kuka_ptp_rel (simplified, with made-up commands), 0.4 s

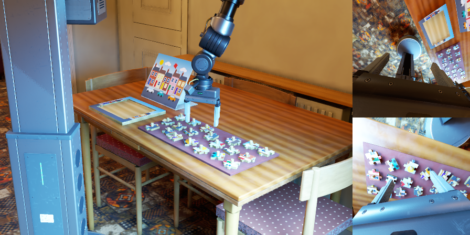R joints 14 90 -122 119 20 -27 100, -3 -522 902, 0 0 -100, 34 94 0, 95. L joints 122 2 -94 132 -66 22 -137, 315 28 1257, 0 0 -100, 0 -100 0, 110. Torso joints 930. Base. Camera -1392 -494 1420, 94 4 -34, 5 -100 1

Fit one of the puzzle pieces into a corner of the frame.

R: PTP_REL {A1 -0.66, A2 -3.84, A3 0.16, A4 -4.01, A5 0.50, A6 0.19, A7 1.95}
R: GRIP(25.8)
L: PTP_REL {A1 0.00, A2 0.05, A3 0.02, A4 0.10, A5 0.01, A6 -0.03, A7 0.06}
